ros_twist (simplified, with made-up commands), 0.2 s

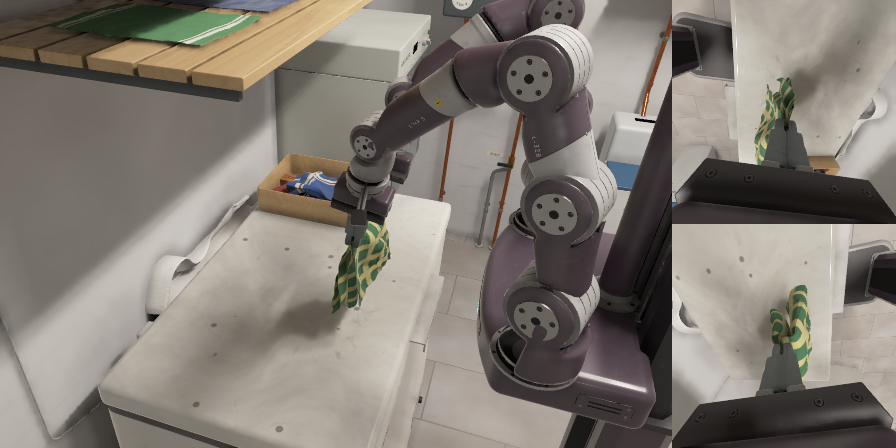R 387 -63 248, 16 16 -97, -99 0 -17, 2. L 387 51 248, 17 -16 -97, 99 -1 17, 4. Base. Camera 164 849 812, 26 -80 -54, -95 -32 2

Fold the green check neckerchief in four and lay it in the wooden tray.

right_twist: {linear: {x: 0.003, y: 0.002, z: -0.001}, angular: {x: 0.00, y: 0.00, z: 0.00}}
right_gripper: {position: 0.000}
left_twist: {linear: {x: 0.003, y: 0.002, z: -0.001}, angular: {x: 0.00, y: 0.00, z: 0.00}}
left_gripper: {position: 0.006}
cmd_vel: {linear: {x: -0.004, y: -0.251}, angular: {z: 0.01}}
